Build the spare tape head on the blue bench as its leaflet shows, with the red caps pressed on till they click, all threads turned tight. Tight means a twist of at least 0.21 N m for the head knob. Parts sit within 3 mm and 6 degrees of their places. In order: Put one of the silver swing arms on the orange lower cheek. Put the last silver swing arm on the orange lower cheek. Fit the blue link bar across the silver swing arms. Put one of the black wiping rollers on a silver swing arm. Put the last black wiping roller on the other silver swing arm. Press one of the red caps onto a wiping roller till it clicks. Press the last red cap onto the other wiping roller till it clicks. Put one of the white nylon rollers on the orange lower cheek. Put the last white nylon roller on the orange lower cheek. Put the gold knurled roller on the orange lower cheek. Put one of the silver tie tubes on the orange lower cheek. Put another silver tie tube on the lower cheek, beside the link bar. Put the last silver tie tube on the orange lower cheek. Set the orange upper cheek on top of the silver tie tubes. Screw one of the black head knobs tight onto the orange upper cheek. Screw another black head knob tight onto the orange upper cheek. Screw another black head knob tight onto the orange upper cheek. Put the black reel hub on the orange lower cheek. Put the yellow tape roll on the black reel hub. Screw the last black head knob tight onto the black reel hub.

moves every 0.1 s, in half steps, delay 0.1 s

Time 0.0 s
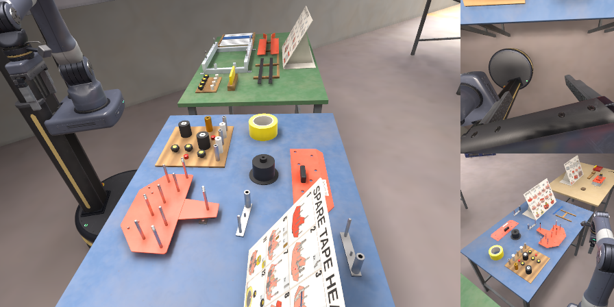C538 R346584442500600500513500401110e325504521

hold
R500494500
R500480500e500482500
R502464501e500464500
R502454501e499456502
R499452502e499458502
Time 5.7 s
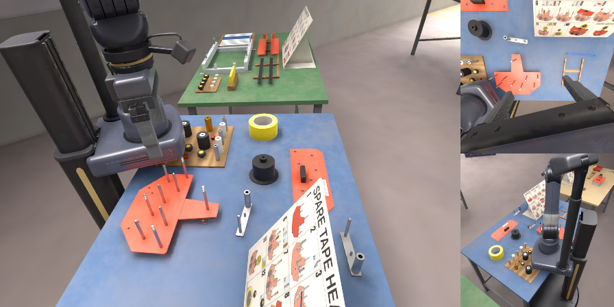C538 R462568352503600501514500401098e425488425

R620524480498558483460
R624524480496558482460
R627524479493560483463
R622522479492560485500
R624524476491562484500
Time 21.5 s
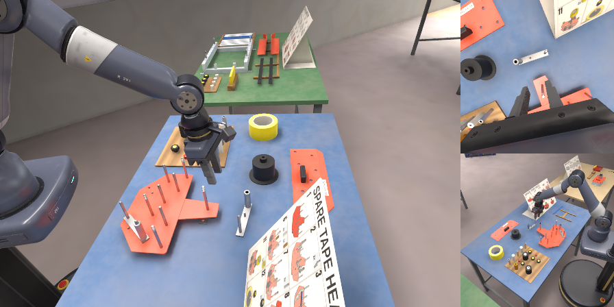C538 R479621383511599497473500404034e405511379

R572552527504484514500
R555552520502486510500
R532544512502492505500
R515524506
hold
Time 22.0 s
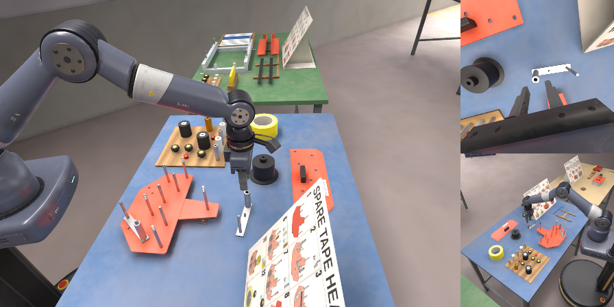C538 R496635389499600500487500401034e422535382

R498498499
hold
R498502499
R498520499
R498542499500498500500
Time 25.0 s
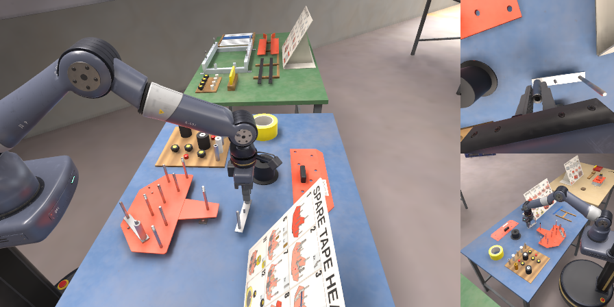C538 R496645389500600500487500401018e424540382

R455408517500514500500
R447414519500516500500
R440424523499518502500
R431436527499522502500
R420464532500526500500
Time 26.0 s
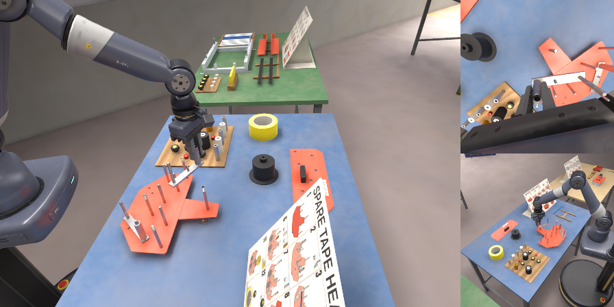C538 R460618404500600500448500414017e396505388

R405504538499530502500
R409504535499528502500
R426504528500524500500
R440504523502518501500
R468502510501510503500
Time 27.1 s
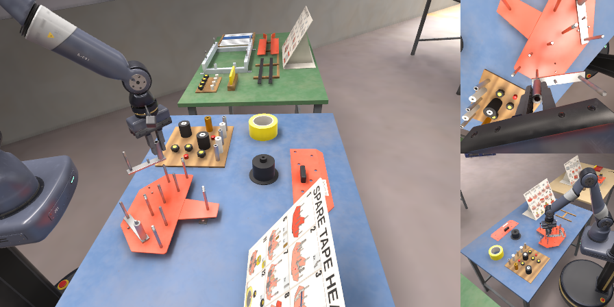C538 R431620416500600500424500435017e382497393

R501528498
R499528497
R499520497
R498520499
R498526499
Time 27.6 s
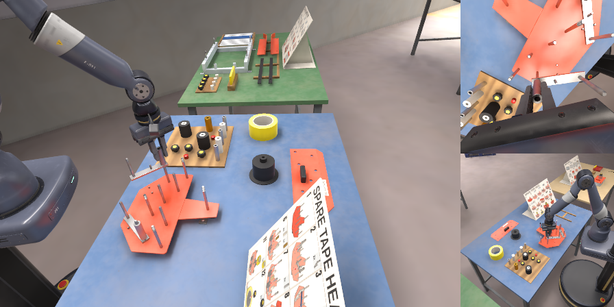C538 R432627416500600500424500435017e386499394

R498540499
R499552497
R499556497
R498552499
R498538499
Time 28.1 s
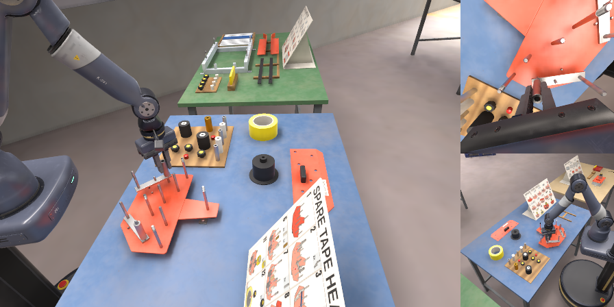C538 R432640416500600500424500435017e394506398

R498520499
R499508497
hold
hold
hold
R498498499500500500510
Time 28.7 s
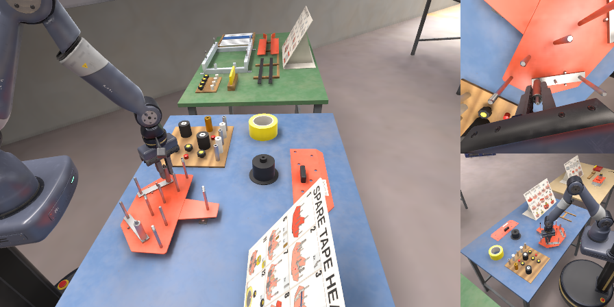C538 R432645416500600500424500435017e398510400

R498498499500500500508
hold
hold
R498494499
R498466499
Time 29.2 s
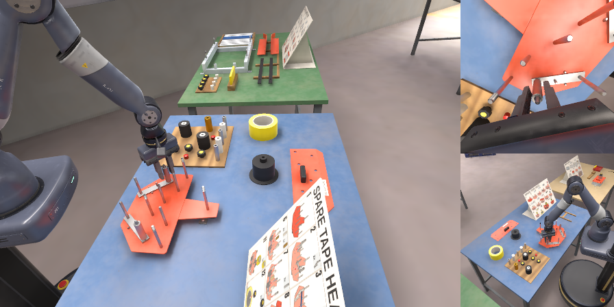C538 R432645416500600500424500435027e398510400

R499432497
R499408493
R500402482500502500500
R509430448500510500500
R519464413500518500500
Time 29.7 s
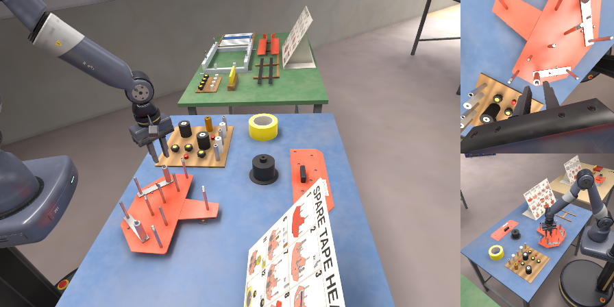C538 R432624413500600500423500436025e386499394

R523482394500520500500
R523488390500522500500
R524492392497522501500
R526494392497520501500
R524498391498520499500
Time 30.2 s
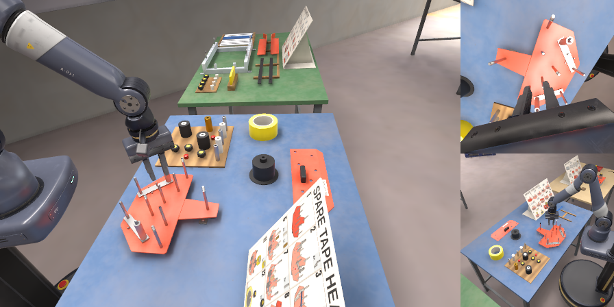C538 R439620385500600500412500452025e385496380

R524500391498522499500
R524500391500522500500
R524500391500522500500
R523506394498522499500
R523514394498520499500
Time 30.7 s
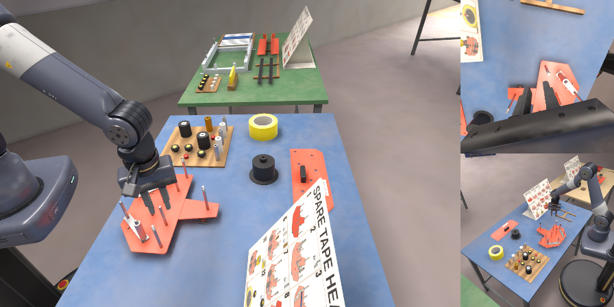C538 R446620355500600501404500471025e389499366

R524524395498520499500
R522534399498520499500
R521540400498520499500
R522542399498520499500
R523542401500520500500
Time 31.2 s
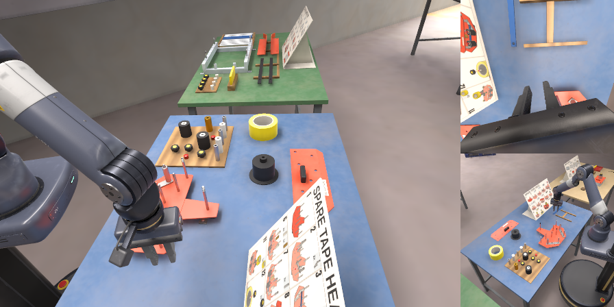C538 R452629327500600501400500490025e397508351

R522542403500520500500
R521542402498520499500
R521542400498520499500
R522542403498518499500
R521542405498518499500
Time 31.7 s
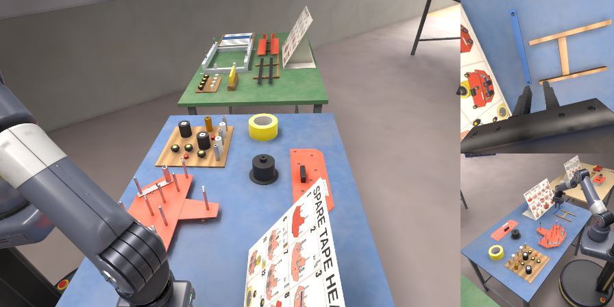C538 R459641299500600501400500509025e404524335

R517538425498516499500
R513536446498512499500
R505522473
hold
hold
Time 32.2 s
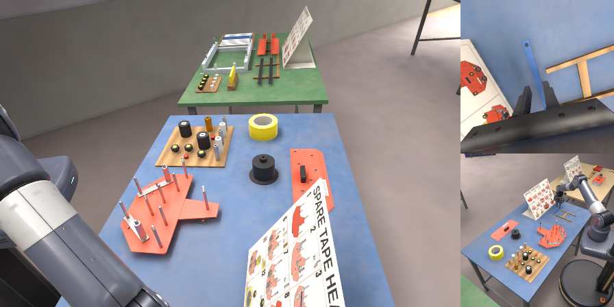C538 R462650284500600500402500519025e408540324

hold
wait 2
R499498502
R501498503
hold
hold
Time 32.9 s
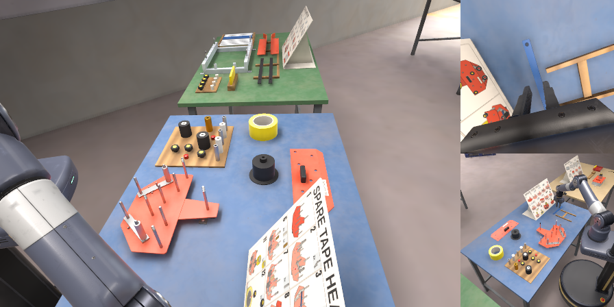C538 R463649284500600500402500519025e408539324

hold
R496524503
R495546502
R495548502
R497532501500500500500
R499516502
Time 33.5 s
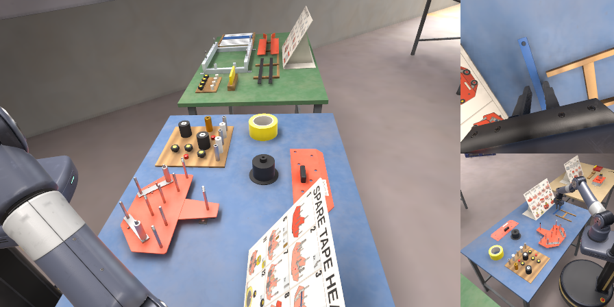C538 R462657285500600500402500519025e409544323

R499504502
hold
R499500502500500500474
hold
hold
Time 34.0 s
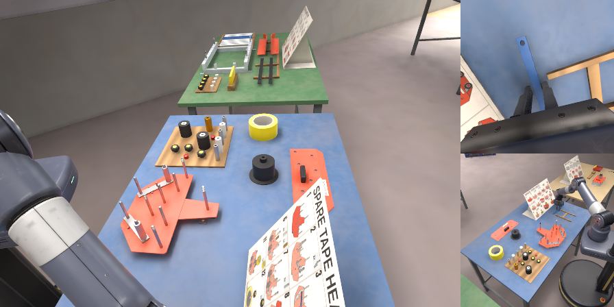C538 R462659285500600500402500519018e410546323

R497500501
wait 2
R497468501
R495434504
R490416524
R480420550
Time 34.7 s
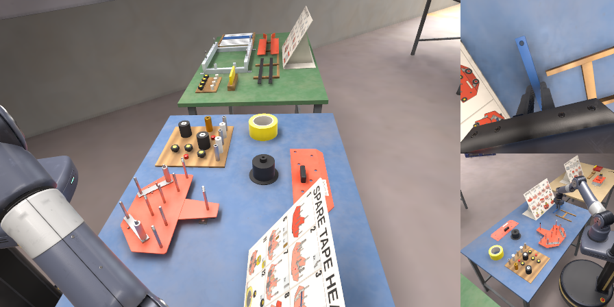C538 R462653285500600500402500519015e408541324

R472432574500498500500
R465450586
R462456593
R462456593502498501500
R462456593
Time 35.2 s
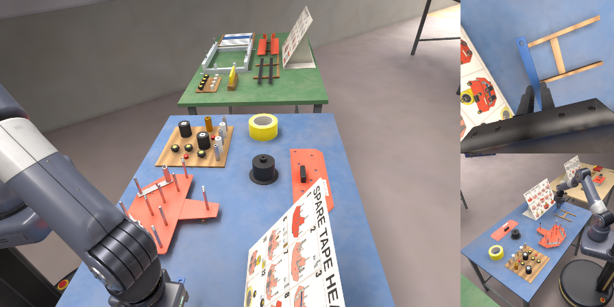C538 R455636304500600500402500518015e401519337

R463458594500498500500
R463460594
R461464595502498501500
R460474596502498501500
R462486597
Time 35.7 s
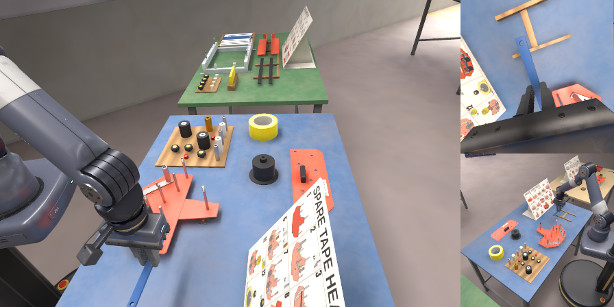C538 R444625330500600500401500517015e392503352

R461494599500498500500
R461498599
R461498599502498501500
R462498597502498501500
R461498599
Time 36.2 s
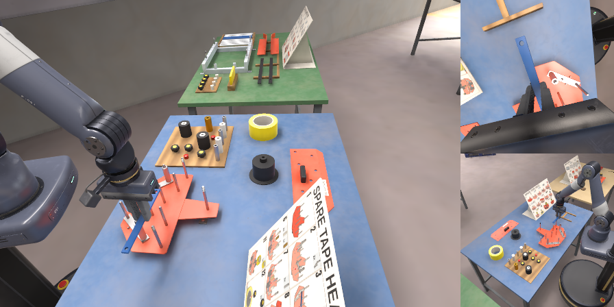C538 R433624357500600500401500515015e384496366

R460500601502498501500
R460502601
R463510594503498499500
R475542568
R485574540
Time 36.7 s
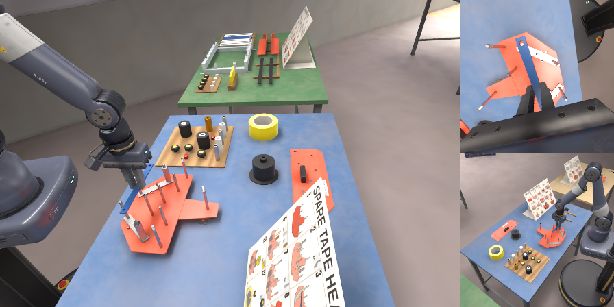C538 R423625384500600500401500513015e379493379

R493578517
R497566505500500500500
R500534500
R501510498
hold
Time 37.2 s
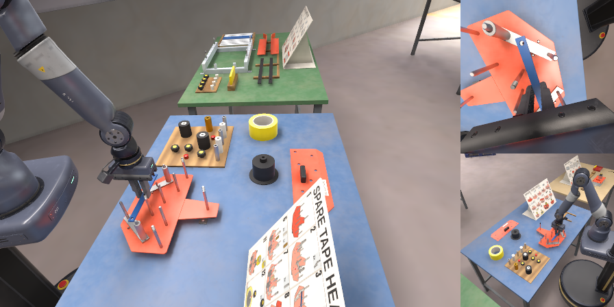C538 R421642390500600500401500513015e394503384

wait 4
R499498497
hold
hold
hold
R498514499
R497526496
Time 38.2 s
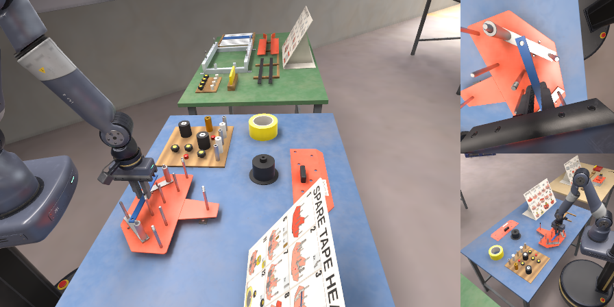C538 R421642390500600500401500513015e394503384

R497528496
R499520497
R498516499
R498514499
R498516499
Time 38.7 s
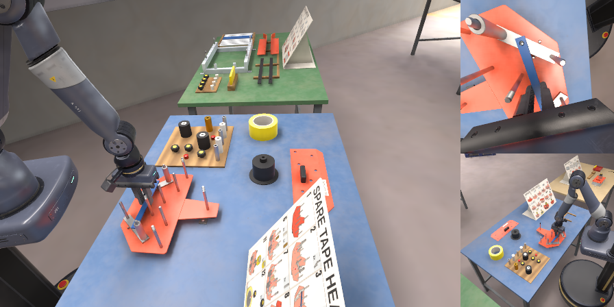C538 R421648389500600500401500513015e400507385

R498512499
R498506499
hold
hold
R498500499500500500510
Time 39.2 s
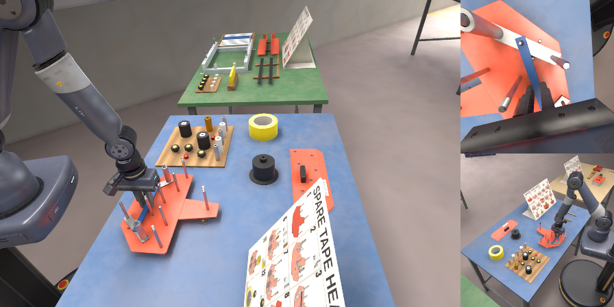C538 R420651389500600500401500513015e402510386

R498500499500500500509
hold
hold
R500494500
R500466500
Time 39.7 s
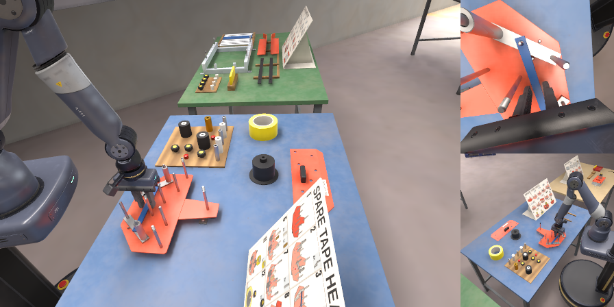C538 R420651389500600500401500513024e402510386

R498434499
R498410499
R502402505500498500500
R515424535500492500500
R531454569500484500540
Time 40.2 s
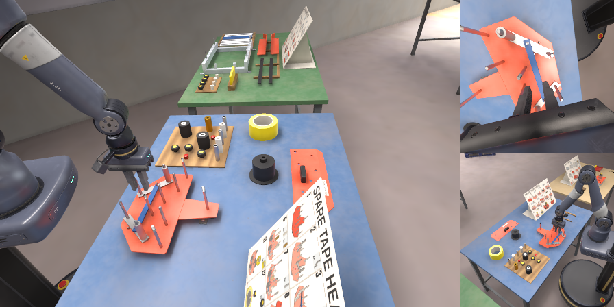C538 R421631391500600500401500512024e386497383

R541480590499480502500
R542496595500480500500
R545500599502478501500
R544502596502478501500
R544506596501478498500
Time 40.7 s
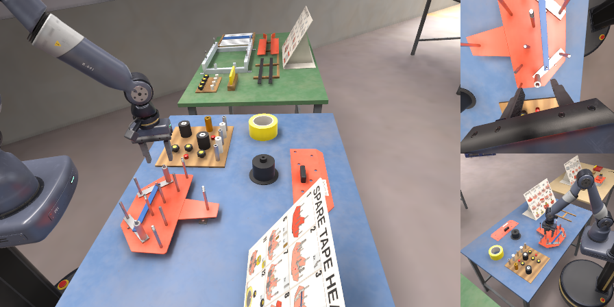C538 R432627416499600500400499493060e386499394

R542510595501480498500
R542516595502480501500
R541520592502478501500
R541522592501478498500
R542524595501480498500
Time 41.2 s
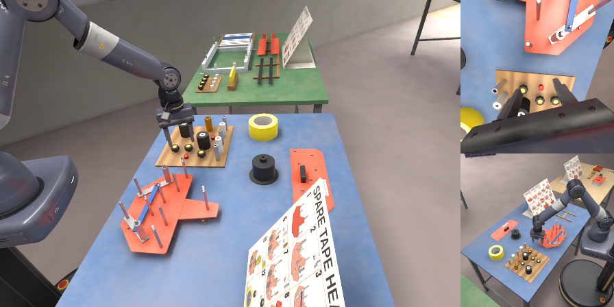C538 R444631442499600499404499473064e394511408

R542524595503480499500
R541522590503480499500
R534518577501482498500
R525512559501486498500
R514506530
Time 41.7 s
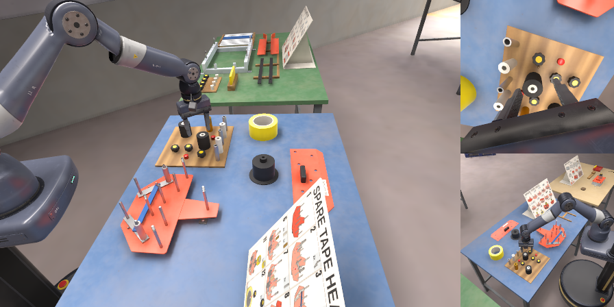C538 R455638467500600499410500456064e401528422

hold
R498498499
hold
R499502497
R499516497
R500532496
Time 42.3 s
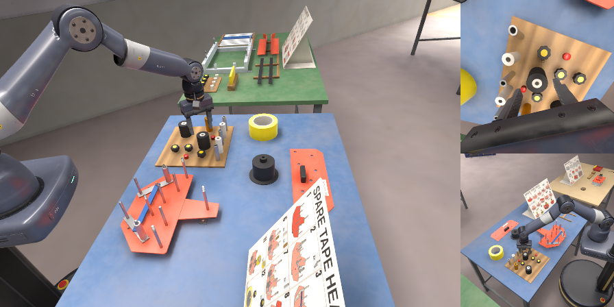C538 R456639469500600500411500454064e402531424

R499540497
R499538497
R498530499
R499520497
R499510497
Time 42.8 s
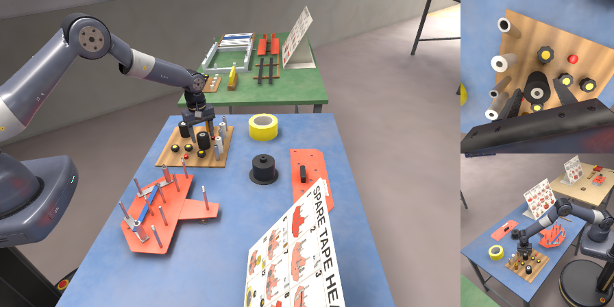C538 R456649469500600500411500454064e405537426

hold
hold
R498498499500500500460
R498498499500500500460
R498498499500500500460
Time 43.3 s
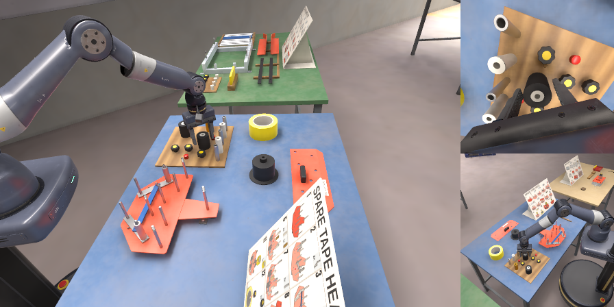C538 R456650469500600500411500454058e405538427

R499498497500500500460
R499498497500500500460
R499498497500500500490
R497498496500500500490
R496498498500500500490
R498498499
hold
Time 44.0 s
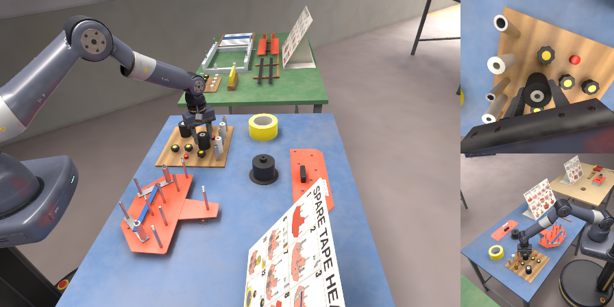C538 R456650469500600500411500454047e405538427

hold
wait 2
R497468496
R495438493
R483428468500498500500
R470440441500496500500
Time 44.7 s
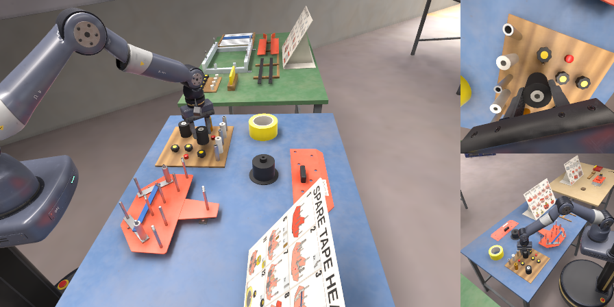C538 R455642468500600500411500454047e403534425

R461450425500496500500
R456460417500496500500
R453464414499494502500
R453466414499494502500
R455466415
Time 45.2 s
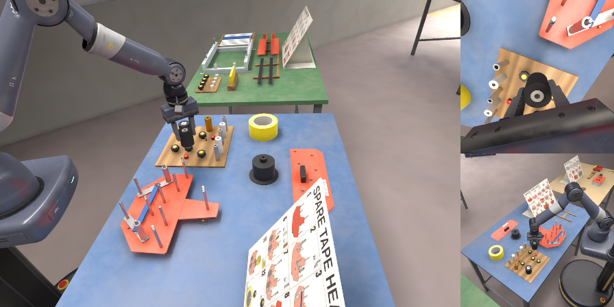C538 R445630447500600500413500450047e395514413

R454466412500496500500
R453470414500494500500
R454476412
R454484412499496502500
R452490411499494502500
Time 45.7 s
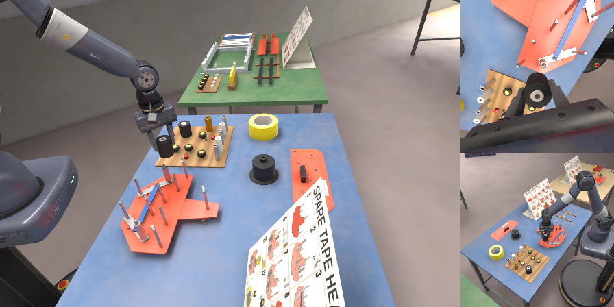C538 R432623423500600501415501447047e385500398

R451494408498494499500
R451496408498496499500
R451496410499496502500
R452496411499494502500
R453496409
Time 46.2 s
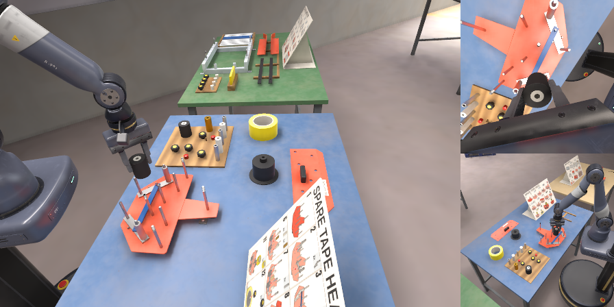C538 R419621398500600500418500442047e376492386

R454498412498496499500
R461498425498496499500
R471498444
R485498469499498502500
hold
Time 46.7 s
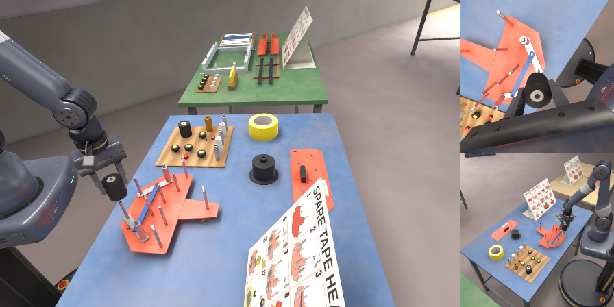C538 R409621379500600500420500440047e367489376

hold
hold
R502514501
R502528501501500498500
R500528500
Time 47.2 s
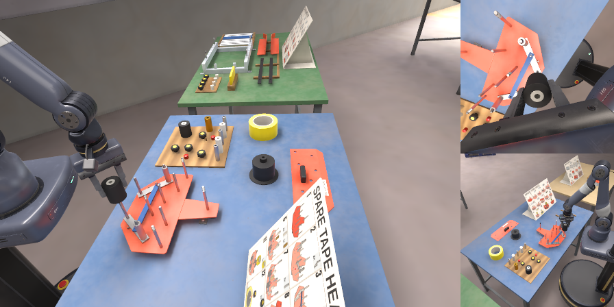C538 R409623379500600500420500439047e369489376

R498522499
R498520499
R500524500
R500538500
R500552500
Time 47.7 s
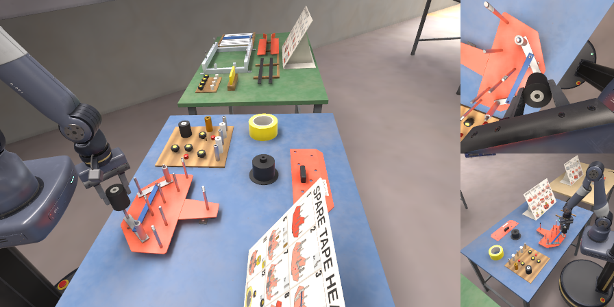C538 R409630379500600500420500439047e377492376

R498554499
R498546499
R498534499
R500520500
R500508500
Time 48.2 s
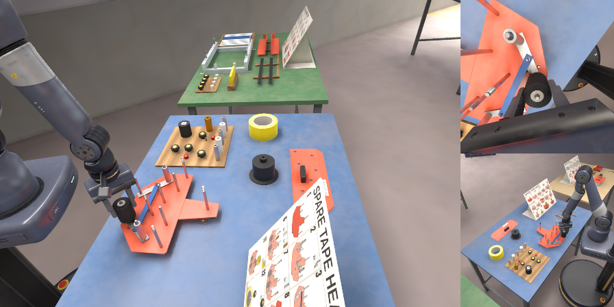C538 R409643379500600500420500439047e392501377

hold
hold
R498500499500500500510
R498500499500500500509
hold
hold
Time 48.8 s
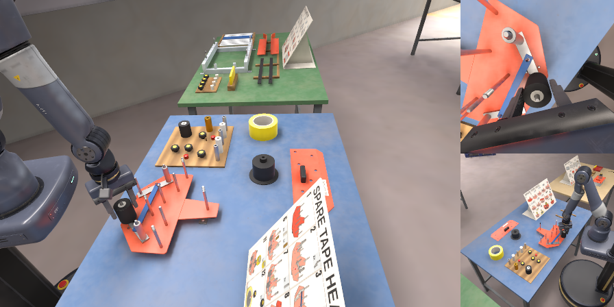C538 R409644379500600500420500439056e394502377

R500494500
R500466500
R499436502
R503424520500498500500
R509430543500496500508
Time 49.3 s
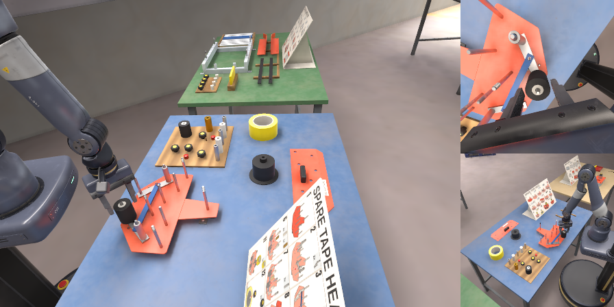C538 R409637379500600500420500439056e386496377

R516458572500496500500
R521486593500494500500
R524498604500492500500
R524500604502494501500
R524502604502494501500
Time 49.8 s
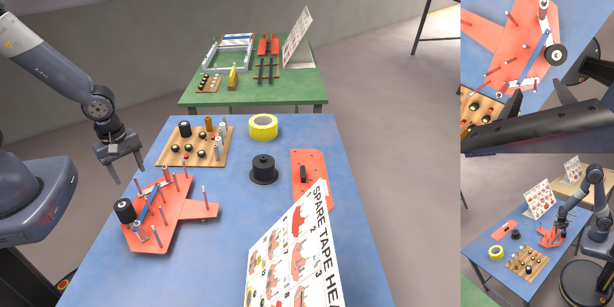C538 R413627400501600499424500435064e376493387

R524506604502492501500
R522508603502492501500
R523512601502494501500
R524512604501494498500
R524512604501492498500
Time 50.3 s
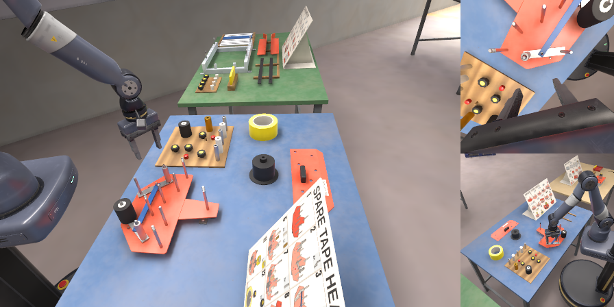C538 R420628428500600499428499431064e381499402

R523512601502492501500
R523512601502494501500
R523512601503494499500
R523510601503492499500
R523510601500494500500
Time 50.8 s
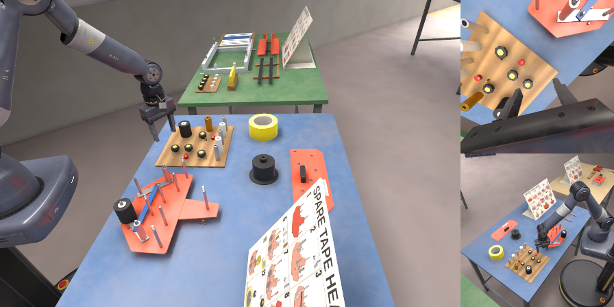C538 R427632457500600499433499426064e386510418

R521510600500494500500
R523512601503492499500
R522512595503492499500
R518516577
R513518557501496498500
